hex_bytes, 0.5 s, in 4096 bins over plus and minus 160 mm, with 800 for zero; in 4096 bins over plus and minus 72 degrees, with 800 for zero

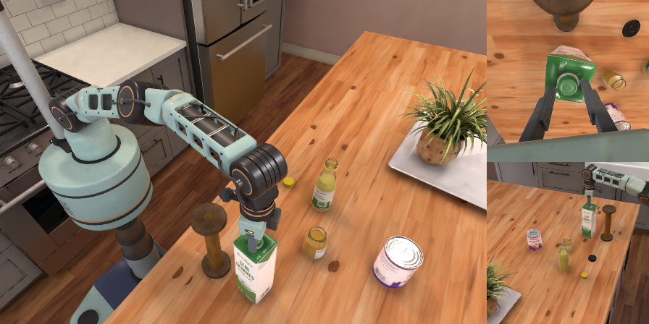R 19 608 356, 0 100 0, 37 0 93, 39. Camera 858, -1 71 71, 100 2 0

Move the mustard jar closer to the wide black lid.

99ABAD65381B7B05020BC
